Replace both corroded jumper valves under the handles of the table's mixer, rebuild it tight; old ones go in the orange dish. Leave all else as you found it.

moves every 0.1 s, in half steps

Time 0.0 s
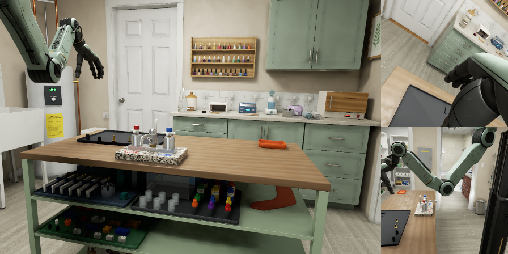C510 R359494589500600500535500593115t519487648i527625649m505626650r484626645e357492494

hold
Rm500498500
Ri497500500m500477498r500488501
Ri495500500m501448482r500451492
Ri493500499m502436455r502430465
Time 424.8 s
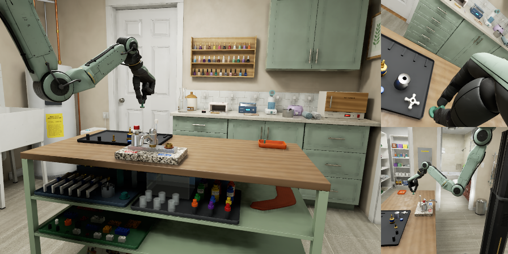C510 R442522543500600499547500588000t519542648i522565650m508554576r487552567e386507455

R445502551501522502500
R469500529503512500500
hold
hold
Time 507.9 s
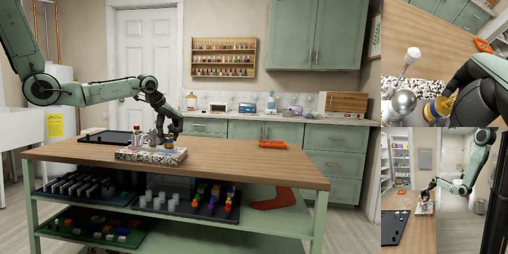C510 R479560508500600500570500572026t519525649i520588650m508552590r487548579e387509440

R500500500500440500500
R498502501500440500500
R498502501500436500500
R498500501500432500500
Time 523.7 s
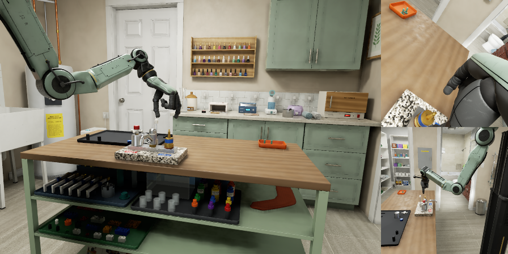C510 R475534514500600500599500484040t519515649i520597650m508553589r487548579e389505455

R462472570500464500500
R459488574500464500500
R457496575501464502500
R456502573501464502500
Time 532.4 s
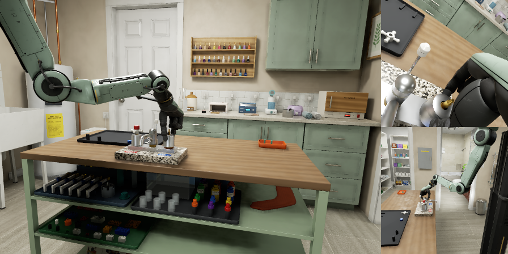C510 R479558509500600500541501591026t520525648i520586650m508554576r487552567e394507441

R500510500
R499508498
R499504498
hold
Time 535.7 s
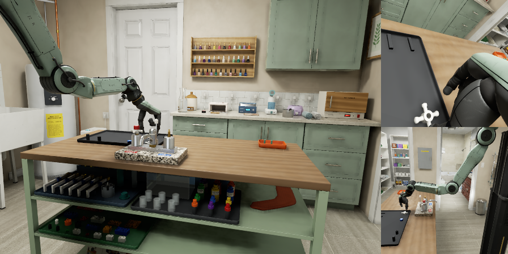C510 R448564564500600499584501554039t520516648i520596650m508552589r487548580e385501468

R501526497
R501510497
hold
R500500500
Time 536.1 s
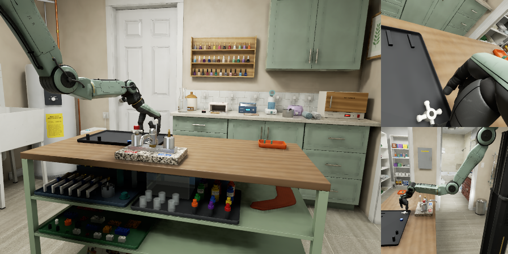C510 R449567563500600500585500553039t520516648i520596650m508552589r487548580e385501468

R500504500t500502500i500498500
R502526499t500505500i500495500
R503548498500502500500t500509500i500492500
R502550499500504500500t500504500i500495500
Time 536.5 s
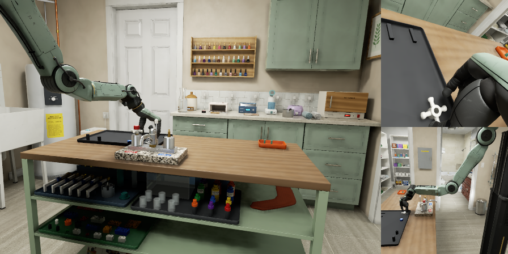C510 R449572563500600500585500553032t520521648i520591650m508552589r487548580e386500469

R500538500t500503500i500495500
R499520498t500502500
Rt500503500
Rt500501500i500498500
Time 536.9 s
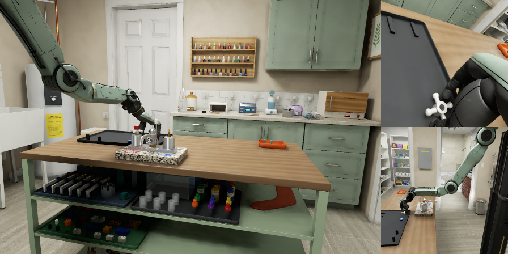C510 R449577563500600500585500552026t520525648i520587650m508552589r487548580e386500470

Rt500506499i500492499m500500499r500500498
Rt500502500i500498500m500500501r500501500
Rt500504500i500496500m500500501r500500501
Ri500497501r500500501
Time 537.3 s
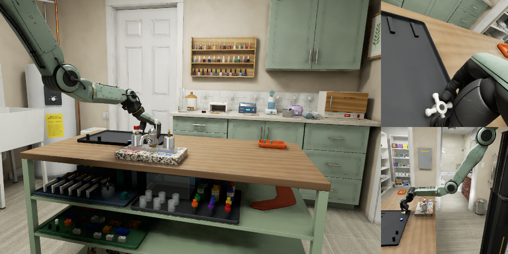C510 R449577563500600500585500552019t520529648i520582650m508552590r487548580e386500470

Rt500503500
Rt500503500i501494500
Rt500503500i501493499
Rt500503500i501493499
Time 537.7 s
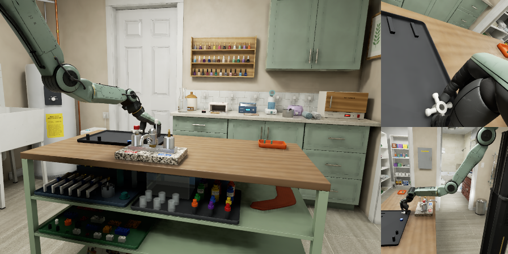C510 R449577563500600500585500552012t520532648i521575650m508552590r487548580e386500470

Rt499503500i500495500
Rt499503500i500496500
Rt500501500i500501500
Rt501505499i501495498m500500499r500500499
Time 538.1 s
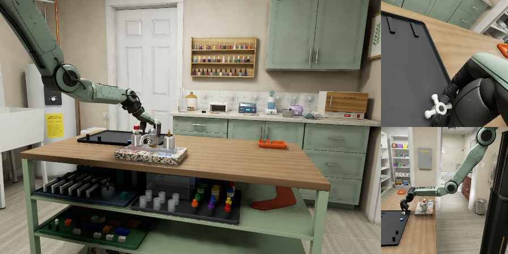C510 R449577563500600500585500552010t519533649i521572650m508552590r487548580e386500470

Rt502511497i502490496m500500496r500500496
Rt501514496i502486495
R500490500m500500496r500500496
R500478500t501513497i502487496m500500496r500500497
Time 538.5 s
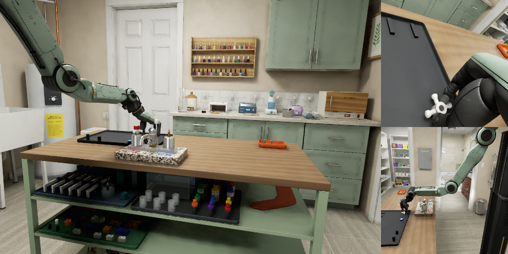C510 R449576563500600500585500552007t519535648i521571649m508552585r487548575e386500470

R502460499m500500496r500500497
R502442495t501508498i501491498m500500496r500500497
R505422488t501507498i501493498m500500496r500501497
R510410481t501509498i501491497m500500496r500501497
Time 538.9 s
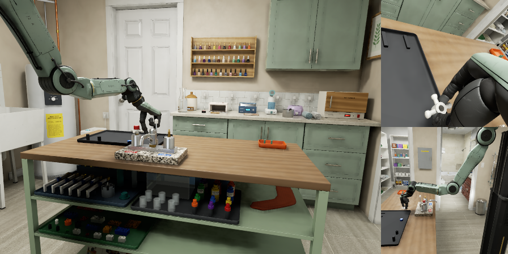C510 R449564562500600500585500552008t519535648i521571650m508553581r487549572e385502467

R515406471t502511498i502490497m500500496r500501497
R521410460t502512497i502488496m500501497r500501497
R529416449498498501500t502514497i502487496m500501498r500501498
R535424441r500502499
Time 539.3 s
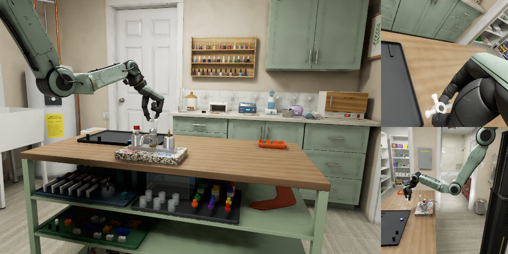C510 R455542552500600500585500553008t519535648i521571650m508554576r487550568e385503462

R541434431t502515496i502486495
R543444422
R545456417
R547468413
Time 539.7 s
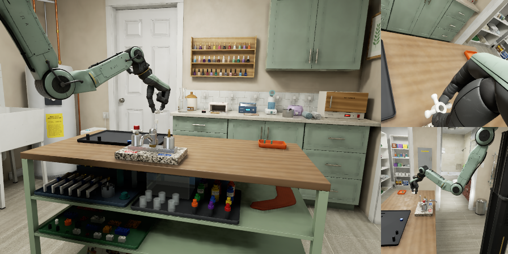C510 R464531535500600500585500553008t520535648i521571650m508554576r487552568e388505456

R549482412500498500500
R551498411
R547518413
R543534422
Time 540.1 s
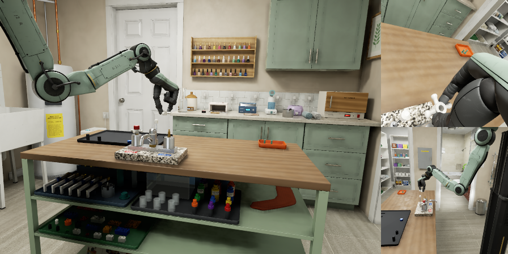C510 R475532516500600501584500554008t520535648i521571650m508554576r487552568e389507447

R531550441
R520556463
R511548482
R504534495
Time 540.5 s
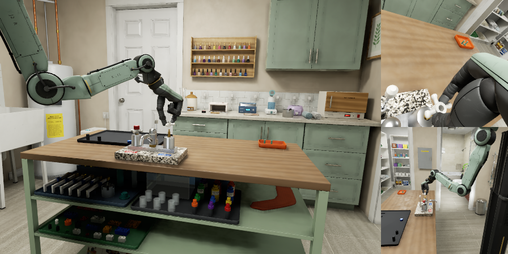C510 R479543509500600500584500554008t520535648i521571650m508554576r487552568e387508442

R500516500t502512497i502488496r500500499
Rt501507498i501493498m500501499
Rt501506499i501494499
Rm500500501r500500501
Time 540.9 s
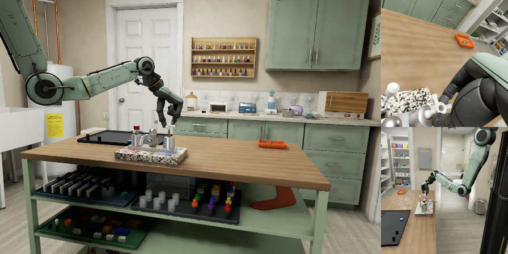C510 R479544509500600500585500553009t520535648i521571650m508555575r487552567e387509442

R500500500m500499501
R503502501
R505504502
R504504500
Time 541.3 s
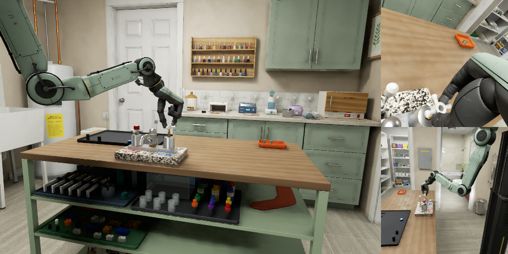C510 R479545509500600500585500553009t520535649i521571650m508554576r487552568e387508442

R502506499
R500510500
R500510500
R500510500
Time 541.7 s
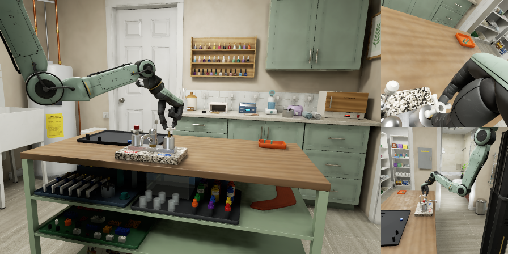C510 R480547509500600500585500553009t520535649i521571650m508554576r487552568e387509442

R500510500
R500510500
R500510500
R498510501
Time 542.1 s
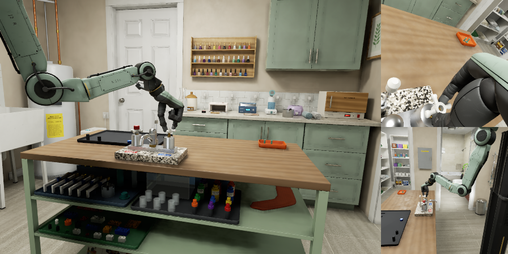C510 R480549509500600500585500553009t520535649i521571650m508554576r487552568e387509442

R498510501
R500510500
R499510498
R499510498
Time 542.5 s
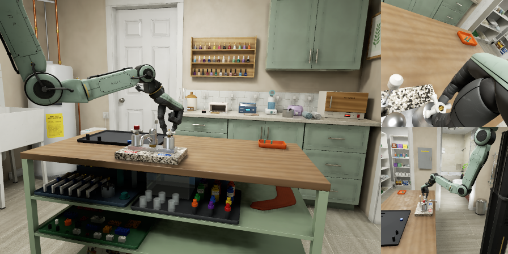C510 R480552509500600500585500553009t520535649i521571650m508554576r487552568e386509442

R500510500
hold
hold
R500502500t501506499i500495498
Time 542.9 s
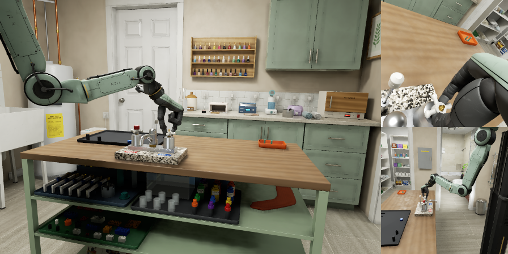C510 R480552509500600500585500553009t520535649i521571650m508554576r487552568e386509441

Rt500502500i500498500
R500502500500498500500t500499500i500501500
hold
Rt500499500i500501500
